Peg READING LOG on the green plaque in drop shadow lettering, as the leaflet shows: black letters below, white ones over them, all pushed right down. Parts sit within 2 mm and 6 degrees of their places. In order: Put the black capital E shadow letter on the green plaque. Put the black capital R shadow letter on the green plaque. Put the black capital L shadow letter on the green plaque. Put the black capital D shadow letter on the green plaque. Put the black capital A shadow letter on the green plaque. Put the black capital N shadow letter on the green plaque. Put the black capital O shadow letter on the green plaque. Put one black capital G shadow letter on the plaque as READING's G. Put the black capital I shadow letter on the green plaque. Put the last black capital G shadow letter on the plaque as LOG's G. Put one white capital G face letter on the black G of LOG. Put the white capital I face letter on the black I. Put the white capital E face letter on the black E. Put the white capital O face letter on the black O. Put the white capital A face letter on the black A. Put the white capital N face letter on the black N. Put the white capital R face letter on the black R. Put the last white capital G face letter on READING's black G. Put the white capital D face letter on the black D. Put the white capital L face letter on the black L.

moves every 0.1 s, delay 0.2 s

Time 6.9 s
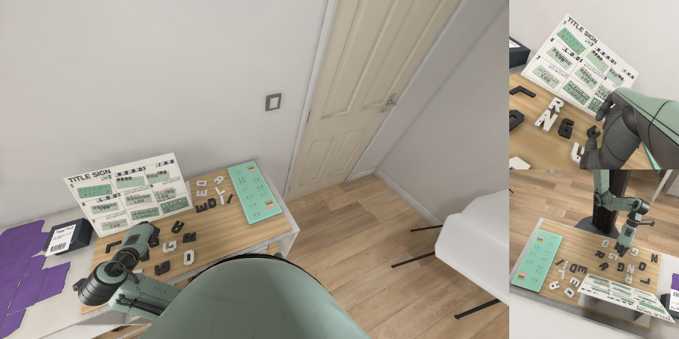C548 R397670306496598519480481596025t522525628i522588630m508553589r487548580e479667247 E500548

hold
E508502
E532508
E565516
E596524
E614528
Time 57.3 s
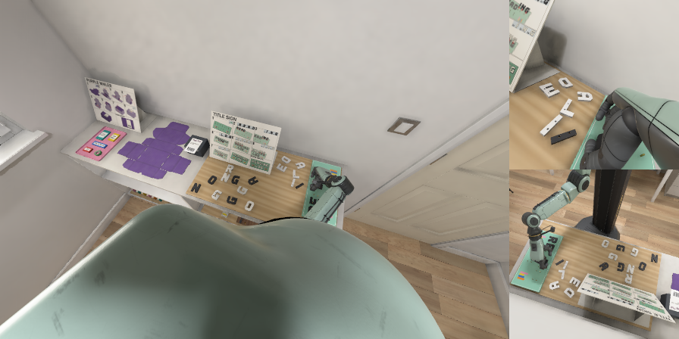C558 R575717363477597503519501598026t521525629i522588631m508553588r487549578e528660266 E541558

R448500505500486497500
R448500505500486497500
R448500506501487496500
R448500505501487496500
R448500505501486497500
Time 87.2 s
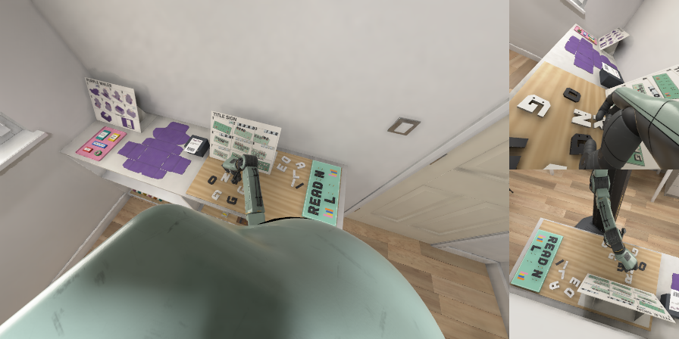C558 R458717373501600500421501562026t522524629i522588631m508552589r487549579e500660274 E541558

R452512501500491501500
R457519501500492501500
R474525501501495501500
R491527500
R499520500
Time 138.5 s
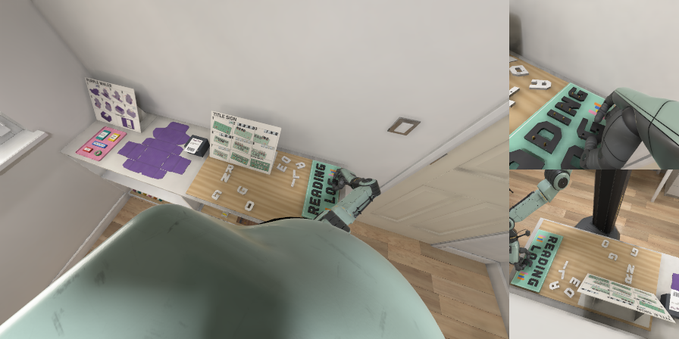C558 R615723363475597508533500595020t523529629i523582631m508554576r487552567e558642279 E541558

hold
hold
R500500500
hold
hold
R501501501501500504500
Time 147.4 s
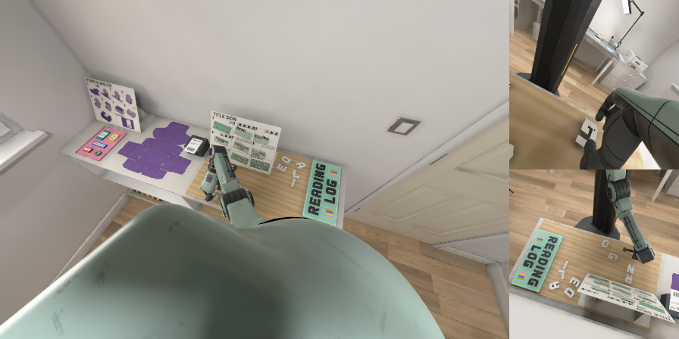C558 R443723348500600500450500413023t522526631i522586630m508552585r487548576e484644299 E541558

R500498500t500499500i500500501m500501505r500500504
R500500501t500499500i500501500
Rt500501500i500501500
Ri500501500
Rt501500500i499502500 B500500500
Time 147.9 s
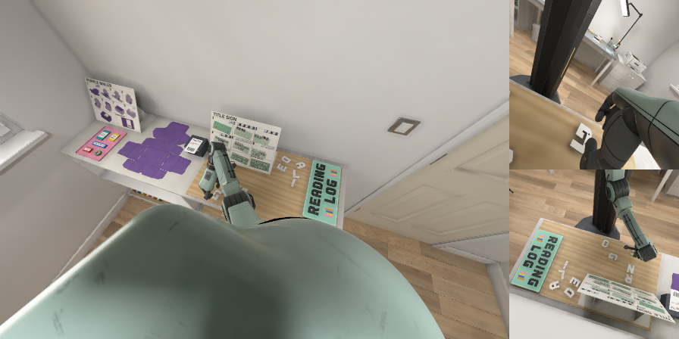C558 R443719348500600500450500413023t522526629i523585630m508553589r487548579e484644299 E541558

Rt500498500i499503500
hold
Ri500501500
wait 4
R500507500t500497501i500502501
R500515500t496494506i498506506
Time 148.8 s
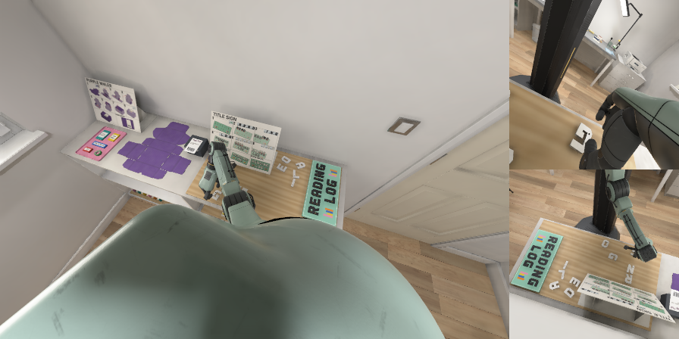C558 R443719348500600500450500413026t522525629i522588630m508553589r487548579e484644299 E541558

R500516500i498506506
R499514499
R499508500t499499502
R500502500
hold
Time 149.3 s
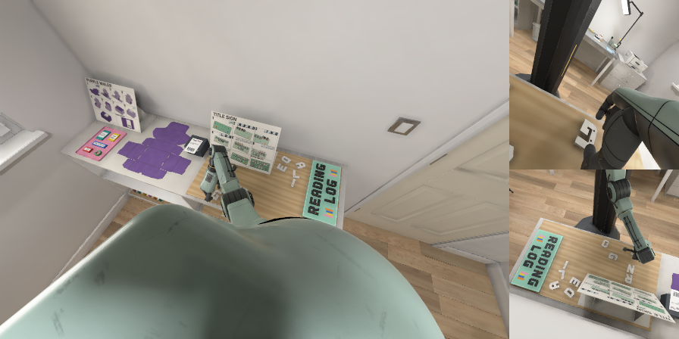C558 R443726347500600499450499413035t518519635i520594636m508553589r487548579e483642301 E541558

Rt502500500
hold
hold
R500505499
R501509499
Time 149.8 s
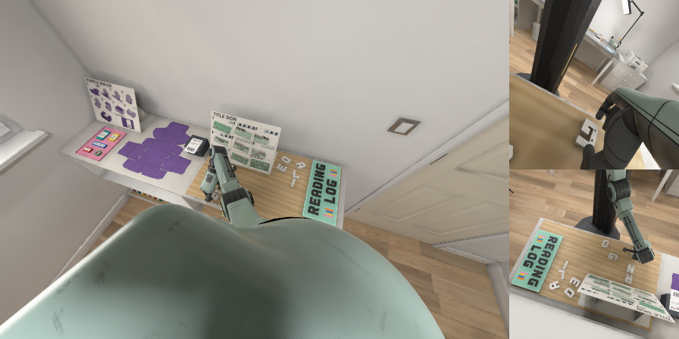C558 R443726348500600500450500413035t520519635i520594636m508553589r487548579e483643301 E541558

R501509499
R500507500
R500504500
hold
hold
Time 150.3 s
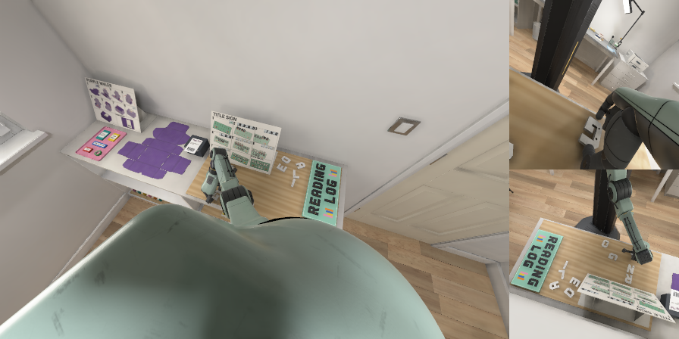C558 R443730347500600500450500413035t520519635i520594636m508553589r487548579e483641303 E541558

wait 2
R500501500t501503494i501496494
R500503500t502505493i502494494
hold
Rt500501500i500499500
R500497500t499502502i500497500m500500499r500500499
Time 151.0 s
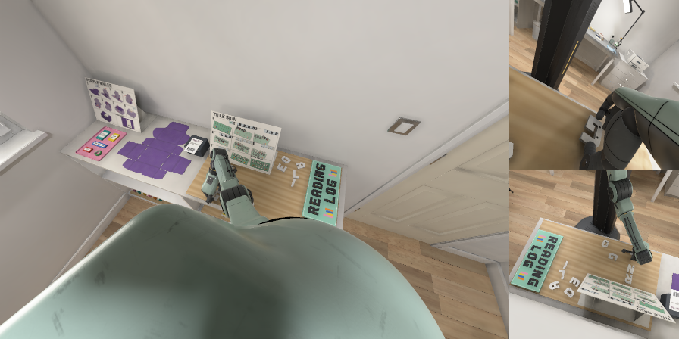C558 R443731347500600500450500413030t522522629i522590631m508553589r487548579e482641303 E541558

R500492500t499503502i500495500m500500496r500500497
R500484500t500504500i501496498r500500496
R500477499i501496498m500500496
R500474499t501506498i501495498m500500496r500500497
R500476499500503500500m500500496r500501497
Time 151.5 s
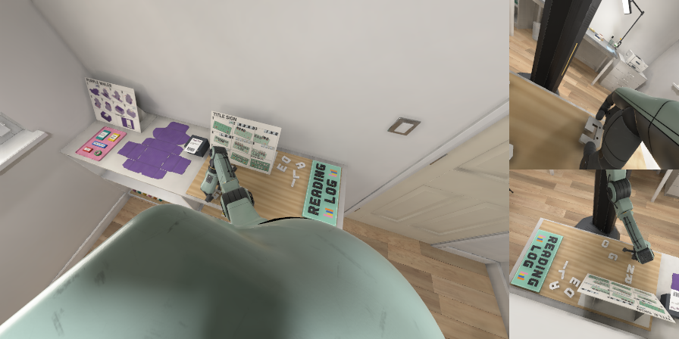C558 R443723347500600500450500413030t521522632i522589631m508553585r487548576e484644300 E541558

R500487500500516500500t501508497i501493498m500500496r500501497
R501497500499531500500m500500497r500501497
R501500500499540500500
R501500500500544500500t500510497i501491497m500501497r500501497
R500500499500545500500
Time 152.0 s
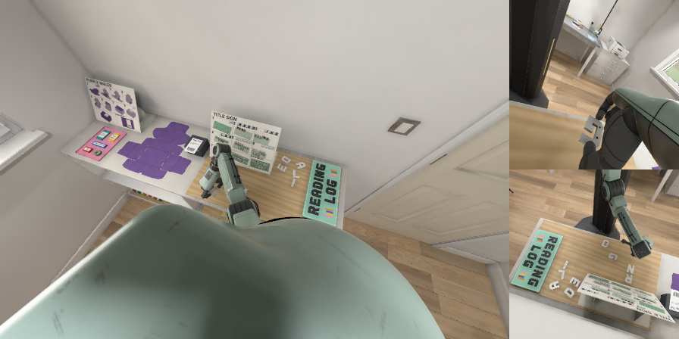C558 R443718347501600500415500447030t522522631i522589631m508553580r487550571e491652289 E541558

R500500499501544501500
R500500500501542501500m500500498r500501498
R500501500501539501500
R500501500501537500500
R500500499501535500500
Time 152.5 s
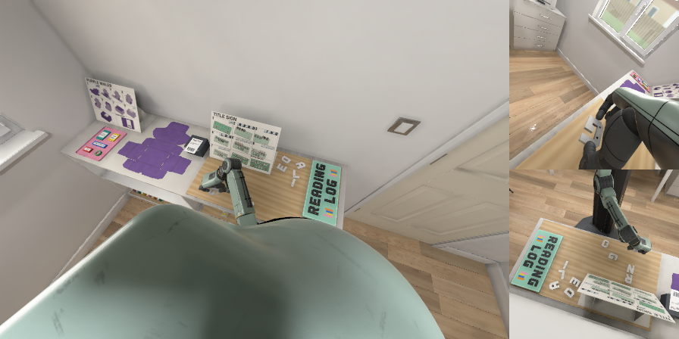C558 R443718348500600499401500517030t522522631i522589631m508554576r487551568e499662266 E541558

R499500500501531500500
R499500500501529500500
R500500500501528500500
R500501500501528500500
R500501500501527500500
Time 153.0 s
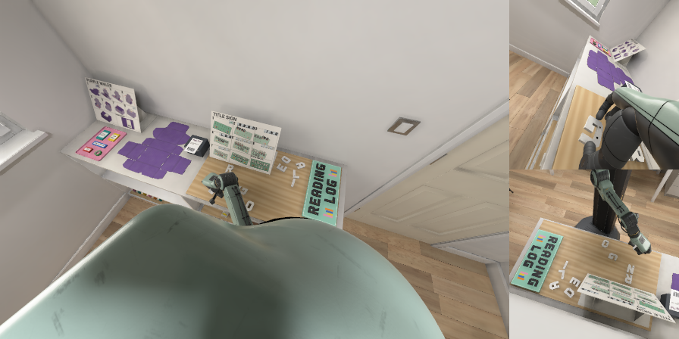C558 R443717347500600499428500569030t522522631i522589631m508554576r487551568e502665251 E541558

R500500500501526500500
R507500500501522500500
R519500502500516500500
R532500503500514500500
R542500504500516499500
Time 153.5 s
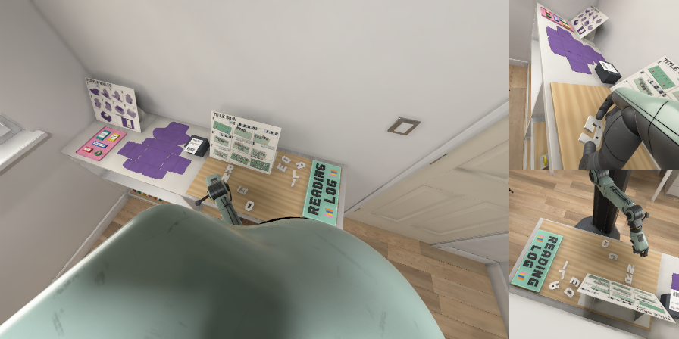C558 R447718348499600500465500594030t522522631i522589631m508554576r487551568e504665246 E541558

R546500504500518499500
R547501504500518499500
R546500505500518499500
R547500505500518499500
R547500505500519499500
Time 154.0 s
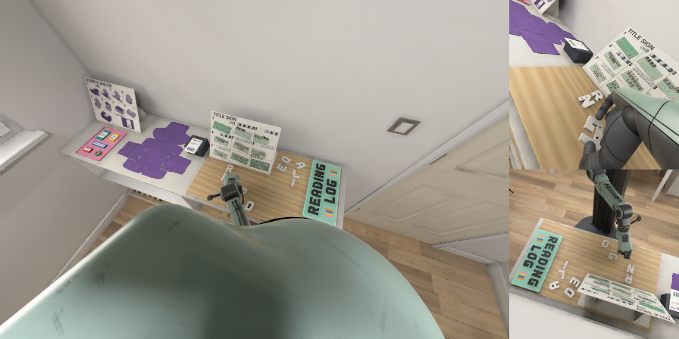C558 R471718350499600500497500600030t522522631i522589631m508554576r487551568e507665240 E541558

R547501505500519499500
R547501504500518499500
R547500504500518499500
R547500505500519498500
R548500505500519498500
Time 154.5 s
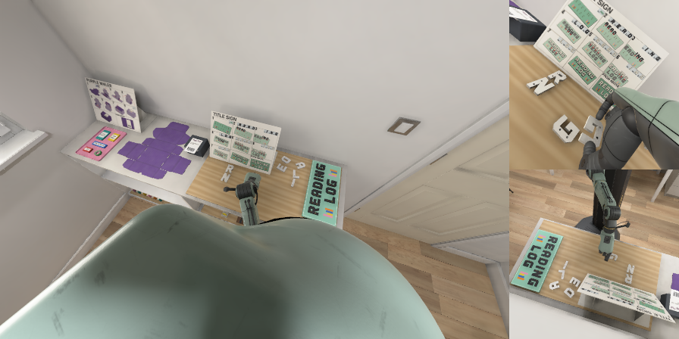C558 R497718352498600500532501595030t522522631i522589631m508554576r487551568e507665238 E541558

R547501505500518499500
R547500505500518499500
R547500505499519499500
R547500505499519499500
R547500506500518498500
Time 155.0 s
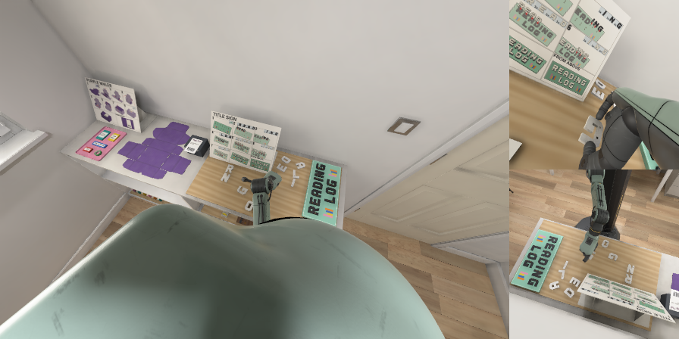C558 R526718355498600500566501575030t522522631i522589631m508554576r487551568e506665243 E541558

R547500505500518498500
R547500505500518499500
R547500505499518499500
R547500505499519499500
R547499506500519499500
